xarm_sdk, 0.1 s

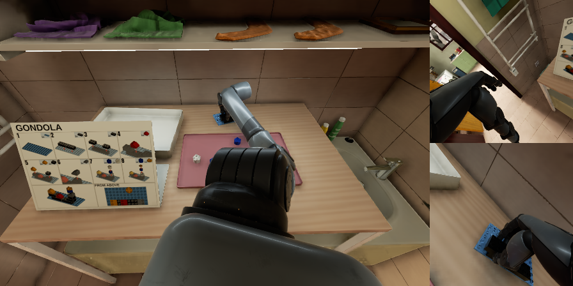R 220 -830 45, 2 -3 -100, 56 -83 4, 25, tips 16 25 123, 25 67 125, 6 67 124, -13 42 57. L 551 90 349, 0 0 -100, -100 0 0, 96, tips 17 13 122, 29 -106 123, 6 -107 125, -18 -107 121. Base. Head -75 45. Camera 71 -75 595, 19 -69 -70, -96 -27 0
right.set_servo_cartesian([220.0, -829.6, 45.4, 177.8, 0.2, 33.8])
right.set_gripper_position(225)
right.move_thumb(16.3, 24.9, 123.4)
right.move_index(25.3, 66.5, 124.8)
right.move_middle(5.6, 67.1, 124.3)
right.move_ring(-13.5, 42.3, 56.9)
left.set_servo_cartesian([550.9, 89.7, 348.5, -180.0, -0.2, -90.0])
left.set_gripper_position(850)
left.move_thumb(16.9, 12.7, 122.0)
left.move_index(29.1, -106.0, 123.5)
left.move_middle(5.6, -106.9, 124.6)
left.move_ring(-18.0, -107.0, 121.0)
base.move(0.0, 0.0, 0.0)
head.move(-74.6, 44.6)

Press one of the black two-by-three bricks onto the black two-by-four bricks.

right.set_servo_cartesian([219.1, -829.8, 35.9, 178.4, 0.0, 33.8])
right.set_gripper_position(94)
right.move_thumb(19.4, 53.3, 113.5)
right.move_index(24.3, 50.9, 120.4)
right.move_middle(5.6, 53.4, 119.2)
right.move_ring(-13.3, 41.5, 57.4)
left.set_servo_cartesian([551.6, 86.6, 348.5, -180.0, 0.0, -90.0])
